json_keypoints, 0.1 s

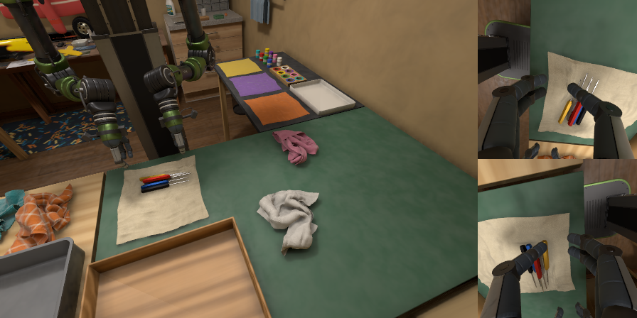R 348 -96 85, 0 0 -100, -100 7 0, 31, tips 0 -25 146, 12 24 147, -12 24 146. L 348 97 86, 0 0 -100, 100 7 0, 32, tips 0 25 146, 12 -24 147, -12 -24 146. Base. Camera 993 123 600, -69 21 -70, 32 95 -4
{"right": {"points": [347.5, -96.6, 204.9, 373.3, -98.2, 84.9, 322.1, -94.7, 84.8], "thumb": [0.0, -24.8, 145.5], "index": [11.5, 23.6, 146.7], "middle": [-11.5, 23.6, 146.3]}, "left": {"points": [347.9, 96.8, 205.8, 373.2, 98.7, 85.8, 321.8, 95.0, 85.9], "thumb": [0.0, 24.6, 145.8], "index": [11.5, -24.0, 146.8], "middle": [-11.5, -24.1, 146.5]}, "base": [0.0, 0.0, 0.000]}

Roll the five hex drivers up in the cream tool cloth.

{"right": {"points": [346.2, -96.6, 186.5, 372.0, -98.3, 66.5, 320.5, -94.8, 66.5], "thumb": [0.0, -25.2, 145.9], "index": [11.5, 23.9, 146.8], "middle": [-11.5, 23.9, 146.4]}, "left": {"points": [348.5, 94.8, 187.5, 374.0, 96.7, 67.4, 322.2, 92.9, 67.6], "thumb": [0.0, 24.6, 145.9], "index": [11.5, -23.7, 147.1], "middle": [-11.5, -24.2, 146.2]}, "base": [0.0, -0.1, 0.000]}
